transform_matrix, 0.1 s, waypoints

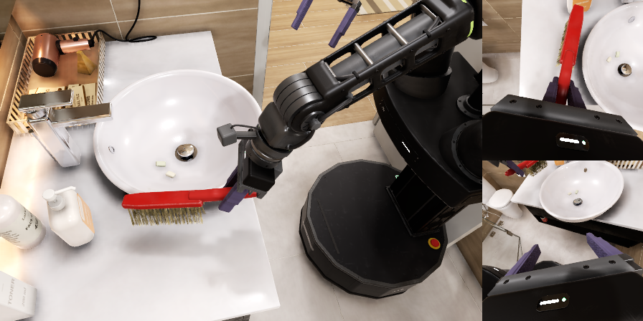R 359 -237 1017, 54 41 -74, 55 -83 -6, 110. L 664 169 959, 44 4 -90, -22 -96 -15, 22. Camera 708 469 1535, -13 -55 -82, -98 20 2
right matrix: 0.639 0.551 0.536 0.359 0.376 -0.832 0.408 -0.237 0.671 -0.059 -0.739 1.017; gripper: 0.110
left matrix: 0.872 -0.220 0.438 0.664 -0.261 -0.965 0.036 0.169 0.414 -0.146 -0.898 0.959; gripper: 0.022

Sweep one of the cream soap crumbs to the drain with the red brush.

right matrix: 0.638 0.551 0.537 0.358 0.376 -0.832 0.408 -0.236 0.672 -0.058 -0.738 1.017
left matrix: 0.836 -0.385 0.390 0.666 -0.448 -0.890 0.081 0.117 0.316 -0.242 -0.917 0.983; gripper: 0.000
